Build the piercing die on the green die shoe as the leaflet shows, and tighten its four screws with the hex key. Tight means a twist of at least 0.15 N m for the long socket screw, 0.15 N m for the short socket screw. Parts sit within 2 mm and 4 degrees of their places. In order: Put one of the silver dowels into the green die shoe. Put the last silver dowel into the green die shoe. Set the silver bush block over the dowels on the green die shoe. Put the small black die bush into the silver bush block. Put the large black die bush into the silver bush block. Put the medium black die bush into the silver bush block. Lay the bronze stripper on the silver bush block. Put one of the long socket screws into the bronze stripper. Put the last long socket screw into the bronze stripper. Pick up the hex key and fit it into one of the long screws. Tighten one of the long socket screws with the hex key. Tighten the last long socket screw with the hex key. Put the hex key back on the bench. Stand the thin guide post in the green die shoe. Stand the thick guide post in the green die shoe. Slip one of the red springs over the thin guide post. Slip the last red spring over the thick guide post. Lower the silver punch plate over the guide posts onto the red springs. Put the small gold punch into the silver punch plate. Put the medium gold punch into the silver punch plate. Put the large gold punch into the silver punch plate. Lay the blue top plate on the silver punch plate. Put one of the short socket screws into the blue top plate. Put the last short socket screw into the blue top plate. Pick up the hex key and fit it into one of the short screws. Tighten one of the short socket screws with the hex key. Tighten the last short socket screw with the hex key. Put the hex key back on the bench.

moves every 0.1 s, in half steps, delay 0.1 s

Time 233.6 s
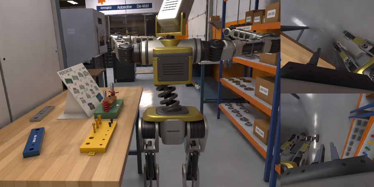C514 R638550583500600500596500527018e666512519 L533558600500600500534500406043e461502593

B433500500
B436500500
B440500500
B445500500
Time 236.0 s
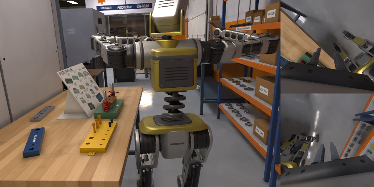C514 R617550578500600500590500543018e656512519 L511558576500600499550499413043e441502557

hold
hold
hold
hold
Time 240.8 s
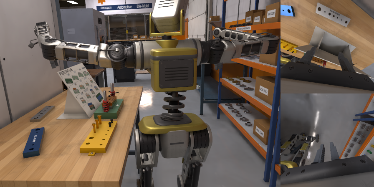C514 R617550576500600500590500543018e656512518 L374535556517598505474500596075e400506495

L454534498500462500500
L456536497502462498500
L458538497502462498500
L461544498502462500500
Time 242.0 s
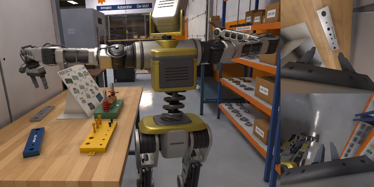C514 R617550577500600500590500543018e656512518 L352566554509598519410500543075e399513494

L487568497504462499500
L491570496502462500500
L495570497502464500500
L497566497502466500500
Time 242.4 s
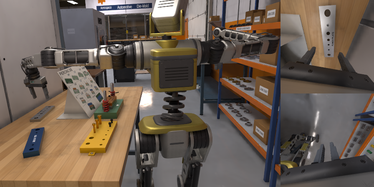C514 R617550577500600500590500543018e656512518 L350581554504597523401500516075e399517491

L497556497502470500500
L500534498502482500500
hold
hold
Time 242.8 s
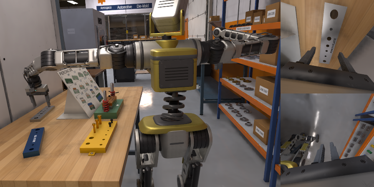C514 R617550577500600500590500543018e656512518 L350589553501597524400500501075e399518491

hold
L500512500500494502500
L500522500500488502500
L500516498
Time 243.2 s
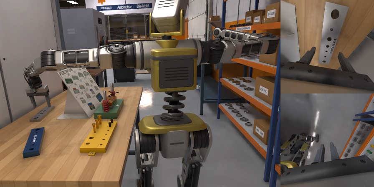C514 R617550577500600500590500543018e656512518 L350592553499597525400500497075e399518490

hold
L500500500
hold
L500504500
L500518500
L500534500
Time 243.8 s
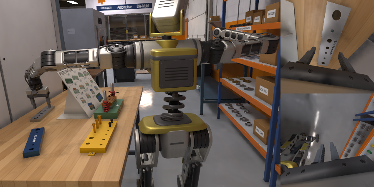C514 R617550576500600500590500543018e656512518 L350593553499597525400500496075e399518491

L498540500500498500500
L500538500
L500522500
Le500506502
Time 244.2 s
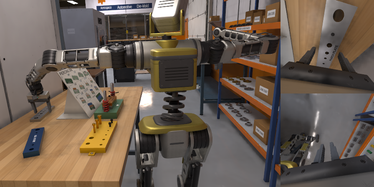C514 R617550577500600500590500543018e656512518 L350601553499597524400500495075e399518495

hold
L500500500500500500460
L500500500500500500460
L500500500500500500460
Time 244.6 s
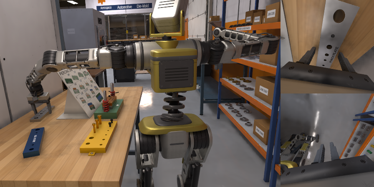C514 R617550577500600500590500543018e656513518 L350601553499597525400500495056e399519495

L500500500500500500490
L500500500500500500490
L500500500500500500490
hold
hold
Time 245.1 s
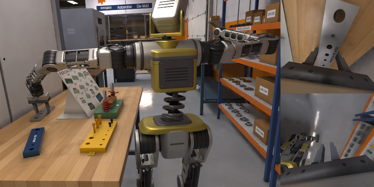C514 R617550577500600500590500543018e656513518 L350601553499597525400500495056e399519495

hold
hold
L498478500500502500500
L495452503
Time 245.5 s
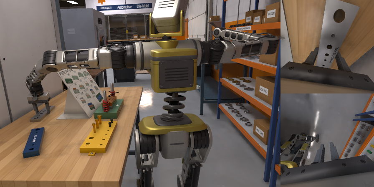C514 R617550577500600500590500543018e656513518 L349601553499597524400500496056e399519494

L490418512502504500500
L488394521504506501500
L486372521504508501500
L486368521504510501500
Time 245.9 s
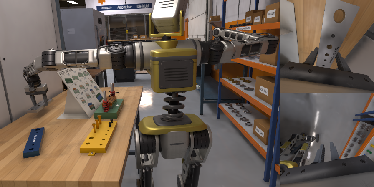C514 R617550577500600500590500543018e656513518 L347583555500597523400500501056e399517493

L494372520504514501500
L501378516504518499500
L509376512504524499500
L519378510504528501500
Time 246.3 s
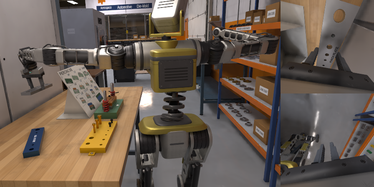C514 R617550577500600500590500543018e656513518 L346559557504597523401501514056e399512498

L529384510504532501500
L538392512504536499500
L547404516504538499500e508460519
L554414521502538502500
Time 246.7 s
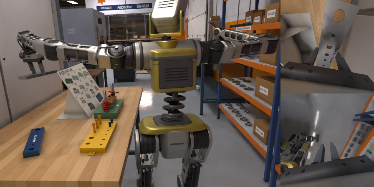C514 R617550577500600500590500543018e656513518 L353539559510597522408501539056e401505502

L557424526502538502500
L561434534502540500500
L562446542502538500500
L565454545502538500500
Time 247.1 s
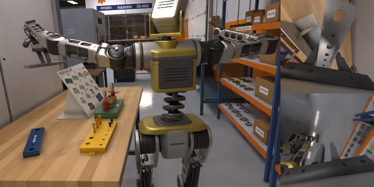C514 R617550577500600500590500543018e656513518 L365528566515597518423500564056e403500507

L568460547502538500500
L570462548502536500500
L569468544502536500500e517480529
L568472538502538500500e516482527
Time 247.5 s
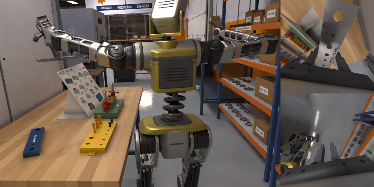C514 R617550577500600500590500543018e656513518 L379522577520597514444500583056e405496513

L564476529500538500500e515486521
L562480521500536500500e512490516
L564484512500536498500e508494507
L565484508502536498500e505496503
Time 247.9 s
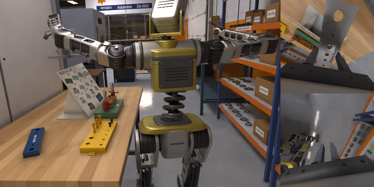C514 R617550577500600500590500543018e656512518 L393520582523597507469500595056e407494517

L567486506502538500500e504498499
L566490502500536500500e504500499
L565492498500536498500e502498502
L562494494500536498500e502498500
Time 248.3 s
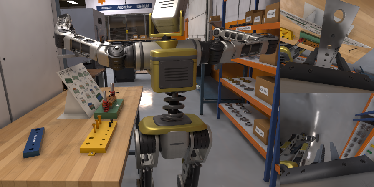C514 R617550577500600500590500543018e656513518 L407520583524597501497500600056e407494517

L557496491500538500500e502500500
L557500489500538500500e502502498
L557502487500536498500e500504500
L555502488500536498500
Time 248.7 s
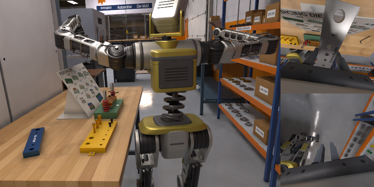C514 R617550577500600500590500543018e656513518 L419523581523597494525500597056e407495517

L552504486500536498500
L550508485500536498500e502498500
L549512481500536500500e500500498
L547512479500538500500e500502498
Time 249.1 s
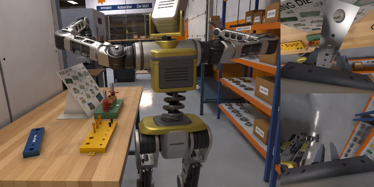C514 R617550577500600500590500543018e656513518 L430527578521597488551500586056e407496517

L544512478500538498500e500502498
L542516476500536498500
L539518473500536500500
L537520471500536500500
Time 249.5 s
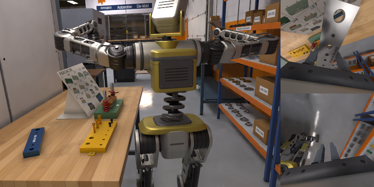C514 R617550577500600500590500543018e656513518 L439532573516597483574500568056e406498517

L535522472500536498500
L530524471498536498500
L526526468498538500500
L521528465500538500500
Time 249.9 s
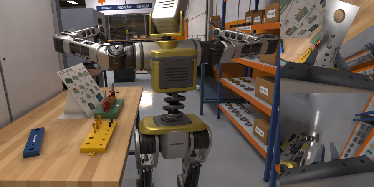C514 R617550577500600500590500543018e656513518 L446540567511597479590500544056e405500517

L519530465500536500500
L517530466498536498500e494508491
L512534469498536500500e494508491
L508536472498536500500e494510493
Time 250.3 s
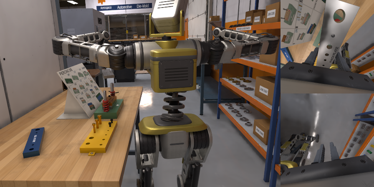C514 R617550577500600500590500543018e656513518 L449549560504597477598500517056e404503515

L505534474498534500500e495514495
L503530479498530500500e498510498
L503528487498520500500e498510500
L503524495498510500500e498508502
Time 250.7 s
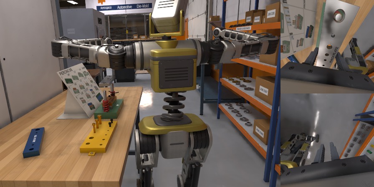C514 R617550577500600500590500543018e656513518 L450558555499597476600500495056e403506514

L502510500500504500500e500502502
L502496500500502500500e500496500
Le500496500
hold
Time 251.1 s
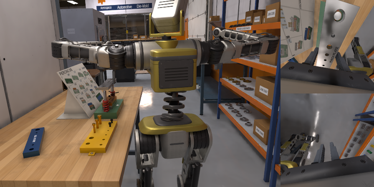C514 R617550577500600500590500543018e656513518 L450561555499597476600500493056e403507514

L500490502498500500500
hold
L502494500
L502502500498500500500
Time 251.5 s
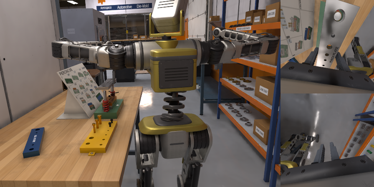C514 R617550577500600500590500543018e656513518 L450561555498597476600500493056e403507514

L500508500
L500508502
L500514500
L502526500
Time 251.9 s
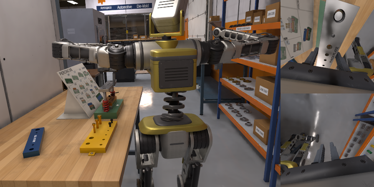C514 R617550577500600500590500543018e656513518 L450565555498597475600500493056e403508515

L502534500498500500500
L502534500e501502506
L500528500
L500518500
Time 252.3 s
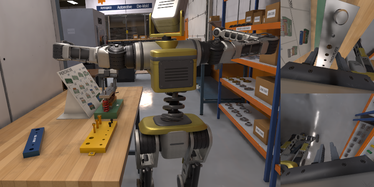C514 R617550577500600500590500543018e656513518 L450575555498597475600500493056e403510516

L502508502
L502498500
hold
hold
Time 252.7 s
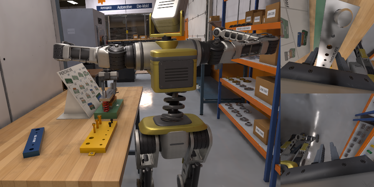C514 R617550577500600500590500543018e656513518 L450577555498597475600500493056e403510516

L502490498
L502488498
L502490498
L502492500
hold
L500492500
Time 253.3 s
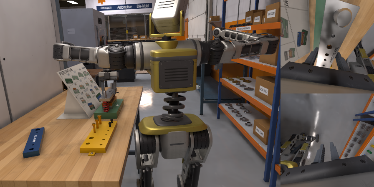C514 R617550577500600500590500543018e656513518 L450577555498597475600500493056e403511516

hold
hold
L500502500500500500510
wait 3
L500492498
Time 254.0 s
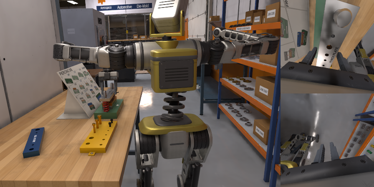C514 R617550577500600500590500543018e656513518 L450577555498597475600500493066e403511516

L502478498
L502464500
L500452500
L500446498
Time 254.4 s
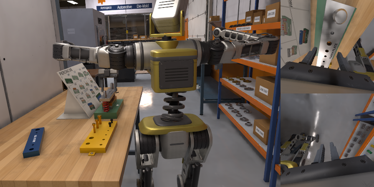C514 R617550577500600500590500543018e656513518 L450570555498597475600500493066e403509515

L500442500
L500448500
L500460500
L500476500
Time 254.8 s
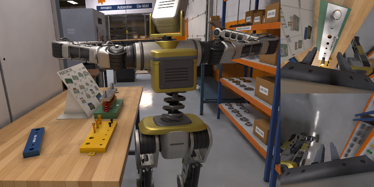C514 R617550577500600500590500543018e656513518 L450559555498597475600500493066e403507514

L500490500
hold
hold
B498500500
B490500500
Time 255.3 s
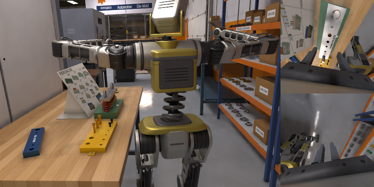C514 R617550577500600500590500543018e656513518 L450558555498597475600500493066e403506514

B475500500
B460500501
B452500501
B451500501
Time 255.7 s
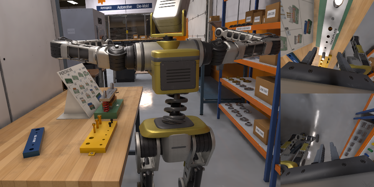C514 R618550565500600500590500543018e658513504 L451558542498597475600500493066e405506499

B459500500
B474500500
B491500498
B500500487
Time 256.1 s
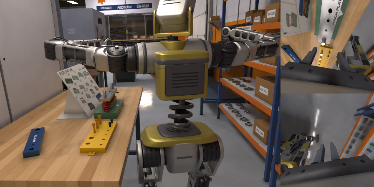C514 R620550548500600500590500543018e659513491 L453557526498597475600500493066e406506487

B502500470
R503500497 L502498500 B501500453
B500500442
L502500502 B500500439
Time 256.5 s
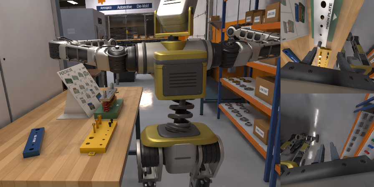C514 R629550540500600500594500534018e662513475 L460557535496597475599500483066e411506503

L500500502 B500500443
B500500455
B499500471
R498500500 B501500489
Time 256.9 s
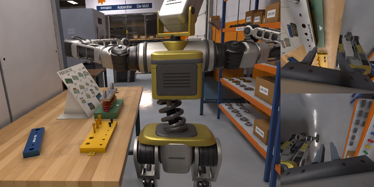C514 R641550524500600500598500519018e664513457 L474557546492597476595500468066e419506520

R497500503 L498500498 B508500499
B519500502
B530500501
L501502504 B541500500
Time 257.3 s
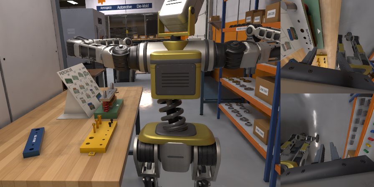C514 R642550528500600500598500518018e665513464 L475557551492597476594500467066e420506527

B551500499
R500500502 B558500499
B562500500
B565500500
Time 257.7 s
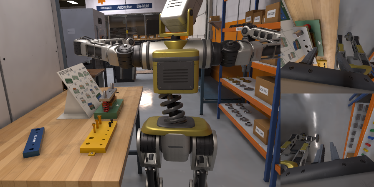C514 R646550551500600500598500518018e669513488 L479558574492597476594500467066e424506550

B565500500
B563500499
B559500499
B554500500
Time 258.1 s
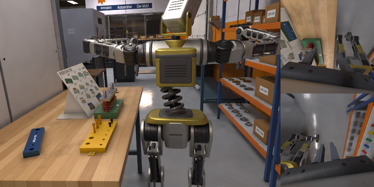C514 R651550578500600500598500518018e673513515 L484558601492597476594500467066e429506578

B546500500
B536500500
B524500500
B513500500
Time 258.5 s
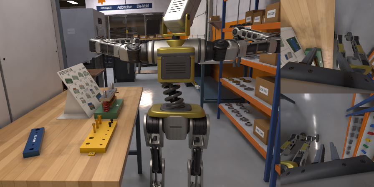C514 R654550597500600500598500518018e676513531 L487558620492597476594500467066e431506594

B503500501
B499500506
B499500514
B501500522
